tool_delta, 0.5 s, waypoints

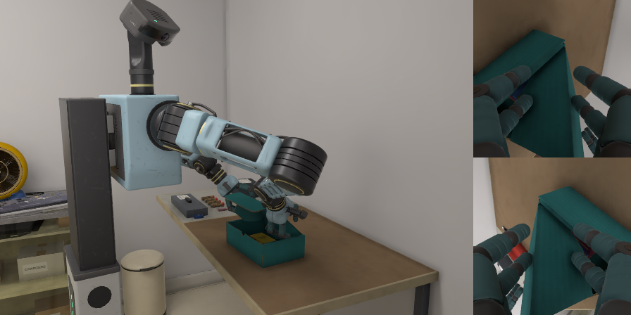R 150 417 1157, 29 72 63, -47 68 -56, 43, tips 19 -30 131, 19 29 131, -19 30 132, -19 -30 131. L 36 419 1366, 69 72 -9, 72 -68 9, 43, tips 19 29 131, 19 -30 131, -19 -30 131, -19 30 131. Base. Camera 541, 0 17 98, 100 1 0

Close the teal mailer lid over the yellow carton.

R500500500498499494501t500500501i500500500m500500500r500504499 L504524432537506474507t500504500i500497500m500497500r500503500 B500500500
